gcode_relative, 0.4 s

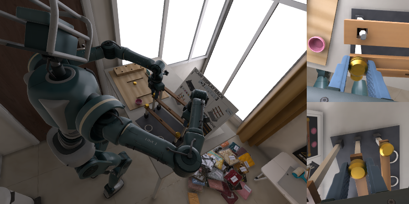R 419 -404 190, 0 0 -100, -100 3 0, 28. L 445 -135 190, -1 0 -100, -26 -96 0, 28. Base. Camera -88 -546 869, 53 41 -74, 68 -73 8

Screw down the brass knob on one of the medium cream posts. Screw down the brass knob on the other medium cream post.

T1 G91 G1 X-0.3 Y0.3 Z0.4 A-0.3 B0.0 C-40.4 S37.8
T2 G91 G1 X0.0 Y0.0 Z0.0 A-0.3 B0.1 C-40.4 S38.1
